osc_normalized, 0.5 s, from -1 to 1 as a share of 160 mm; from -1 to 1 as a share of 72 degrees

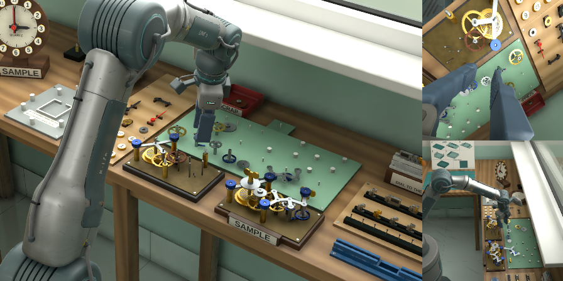R 638 -38 76, 16 15 -98, 90 39 21, 32. Base. Camera -617 -439 934, 79 24 -56, 32 -95 5

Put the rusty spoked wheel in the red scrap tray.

[-0.144, 0.016, -0.014, 0.110, 0.151, -0.558, 0.29, 0.000, 0.000, 0.000]
